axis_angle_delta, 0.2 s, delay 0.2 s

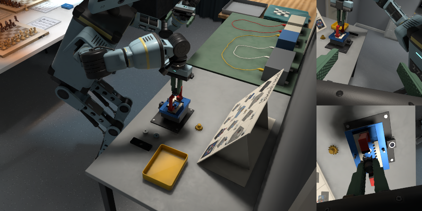R 521 -381 165, 0 1 -100, -94 34 0, 15. L 462 67 261, -27 -94 -21, -96 27 4, 110. Base. Camera 610 -1293 870, -13 74 -66, 98 18 0

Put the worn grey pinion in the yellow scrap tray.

right position: 0.4 -2.6 3.4; rotation: -0.51 -0.74 0.44 1.1; gripper: 0.0
left position: 0.0 0.0 0.0
base: 0.0 0.0 0.0
